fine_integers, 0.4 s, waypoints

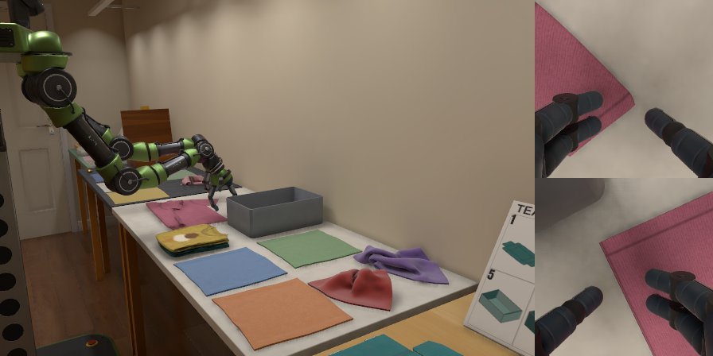R 669 -153 51, -4 -8 -100, -93 36 1, 34, tips 0 -26 146, 12 25 147, -12 25 147. L 766 140 52, -1 0 -100, 99 16 -1, 34, tips 0 26 146, 12 -25 147, -12 -25 147. Base. Camera -57 -1751 538, 50 84 -21, 86 -51 -3
66911,-15297,5136,17364,-25257,687,3381,0,-2578,14550,1151,2527,14698,-1151,2500,14672,76649,13952,5218,-20382,-23832,66,3378,0,2585,14578,1152,-2495,14685,-1151,-2511,14670,0,0,0

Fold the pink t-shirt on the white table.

66629,-15625,1821,17381,-25270,699,3393,0,-2498,14543,1151,2537,14693,-1152,2427,14661,76481,13446,1823,-20392,-23842,45,3388,0,2504,14571,1152,-2424,14676,-1152,-2435,14660,-2,10,3
